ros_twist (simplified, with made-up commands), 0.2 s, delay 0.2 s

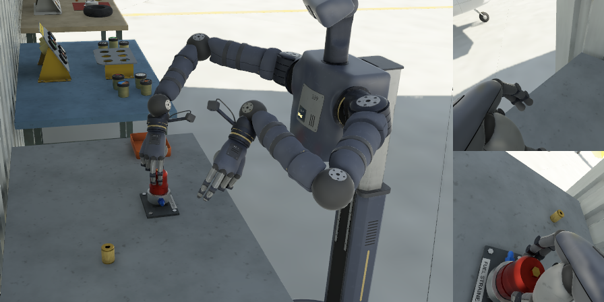R 539 -161 102, 0 0 -100, 44 90 0, 45, tips 16 17 124, 24 77 125, 6 78 125, -10 43 56, -22 42 51. L 517 191 240, 40 -22 -89, -49 -87 0, 64, tips 15 -7 125, 24 -87 126, 6 -86 125, -10 -40 66, -21 -39 60. Base. Camera 1007 1441 962, -36 -83 -42, -92 38 4

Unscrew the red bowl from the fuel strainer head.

right_twist: {linear: {x: 0.000, y: 0.000, z: 0.000}, angular: {x: 0.02, y: 0.01, z: 1.71}}
right_gripper: {position: 0.030}
right_thumb: {thumb_x: 0.000, thumb_y: 0.000, thumb_z: 0.000}
right_index: {index_x: 0.000, index_y: 0.000, index_z: 0.000}
right_middle: {middle_x: 0.000, middle_y: 0.000, middle_z: 0.000}
right_ring: {ring_x: 0.000, ring_y: 0.000, ring_z: 0.000}
right_little: {little_x: 0.000, little_y: 0.000, little_z: 0.000}
left_twist: {linear: {x: 0.000, y: 0.000, z: 0.000}, angular: {x: 0.00, y: 0.00, z: 0.00}}
left_gripper: {position: 0.064}
left_thumb: {thumb_x: 0.000, thumb_y: 0.000, thumb_z: 0.000}
left_index: {index_x: 0.000, index_y: 0.000, index_z: 0.000}
left_middle: {middle_x: 0.000, middle_y: 0.000, middle_z: 0.000}
left_ring: {ring_x: 0.000, ring_y: 0.000, ring_z: 0.000}
left_little: {little_x: 0.000, little_y: 0.000, little_z: 0.000}
cmd_vel: {linear: {x: 0.000, y: 0.000}, angular: {z: 0.00}}
